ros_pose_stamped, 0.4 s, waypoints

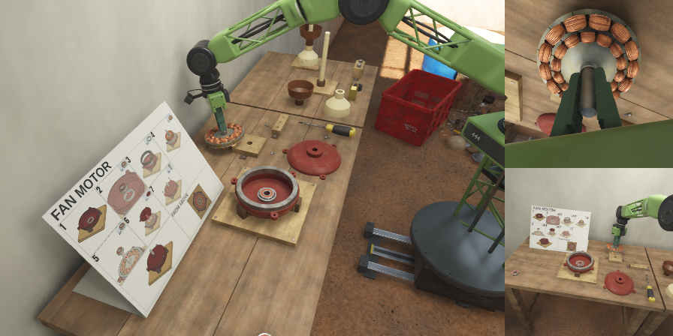R 1018 -290 55, -14 18 -97, 3 -98 -18, 16. Base. Camera 1189 687 728, -20 -73 -65, -96 27 0
pose: {position: {x: 1.0176, y: -0.2897, z: 0.0545}, orientation: {x: -0.993, y: -0.024, z: 0.069, w: 0.091}}
gripper: {position: 0.0157}
base: {forward: 0.0000, left: 0.0000, turn_left: 0.000}

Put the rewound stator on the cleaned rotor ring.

pose: {position: {x: 1.0168, y: -0.2815, z: 0.0989}, orientation: {x: -0.993, y: -0.024, z: 0.068, w: 0.089}}
gripper: {position: 0.0003}
